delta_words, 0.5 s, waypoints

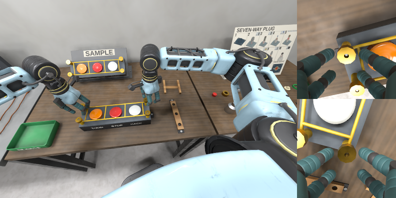R 5 433 324, 0 100 0, -41 0 91, 34, tips 18 -25 131, 19 25 131, -19 24 131, -19 -24 131. L -312 432 265, 1 100 0, 99 -1 -16, 34, tips 18 25 131, 19 -25 131, -19 -24 131, -19 24 131. Base. Camera 529, 0 80 60, 100 0 0

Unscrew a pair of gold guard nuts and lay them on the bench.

R left 7 near 22 cw 79 close 7t500503500i500497500m500497500r500503500 L left 16 away 18 tipaway 1 cw 79 close 14t500490500i500506500m500506500r500494500 B500500500
